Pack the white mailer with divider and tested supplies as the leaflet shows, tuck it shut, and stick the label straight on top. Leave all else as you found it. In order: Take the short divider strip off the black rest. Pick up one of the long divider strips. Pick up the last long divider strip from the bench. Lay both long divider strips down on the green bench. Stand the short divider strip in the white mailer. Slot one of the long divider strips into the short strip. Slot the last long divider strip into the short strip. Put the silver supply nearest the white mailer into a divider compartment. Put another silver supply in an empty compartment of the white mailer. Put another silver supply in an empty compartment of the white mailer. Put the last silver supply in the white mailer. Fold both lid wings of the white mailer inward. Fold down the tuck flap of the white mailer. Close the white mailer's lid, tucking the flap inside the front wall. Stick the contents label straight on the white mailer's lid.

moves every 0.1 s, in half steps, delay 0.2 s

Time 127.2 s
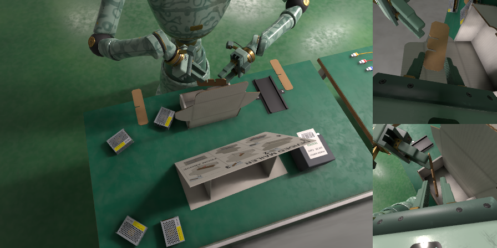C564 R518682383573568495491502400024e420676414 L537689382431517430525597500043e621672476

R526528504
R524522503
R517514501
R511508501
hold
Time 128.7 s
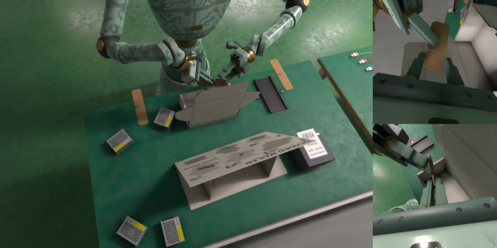C564 R526689383574567495491502400002e426680415 L537689382431517430524597500043e621672476

hold
hold
R500500500500500500504 L500498500500500500515
hold
hold
hold
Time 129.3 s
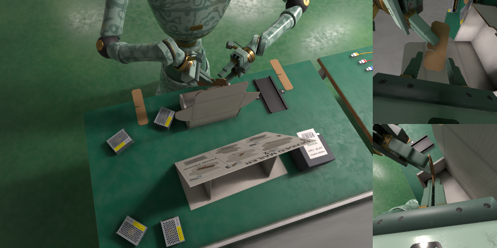C564 R526690383574567495491502400003e425680415 L537689382431518430525597500058e621672476

L501500504
L507498510
R501498502 L519494519
L534492533503498501500
R501500502501502502500 L546488546509496501500
R502506499504514505500e511506503 L557486547520490504500
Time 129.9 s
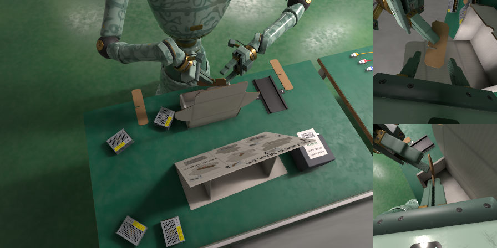C564 R526689383574567495491502400003e425680415 L540688385431518430524597501058e623671478

R503514497506528511500 L562488543534484508500
R506522494509542516500e523500493 L566492538546478513500
R510526493512552519500e523482472 L565492534552474513500
R513524496510554518500e506434433 L560492529550476512500
R512522498507550515500e500380401 L553494527545478511500
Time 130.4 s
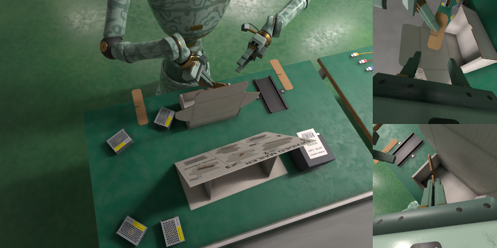C564 R527693382564575482467506406003e429681415 L556685397440534428515594532058e631664494

R506522498506548511500e516348397 L550494526543480510500
R503524497505546509500e545340410 L548494527541480510500
R501524496505546509500e570358436 L546494527538480509500
R500526494505552509500e589386462 L551494528543480510500
R500526494500558508500e605416481 L554492531547478510500
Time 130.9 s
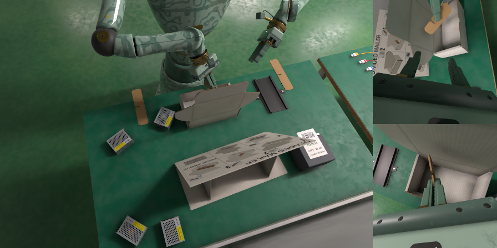C564 R529700381542582461427505432003e435650392 L571683404450558435496573568058e637652500

R501522496497552505500e593452496 L549492531543480510500
R502514499497538503500e564480503 L536494522530486507500
R501508502499522503500e539494504 L519496513518492505500
hold
R500500500500502500500
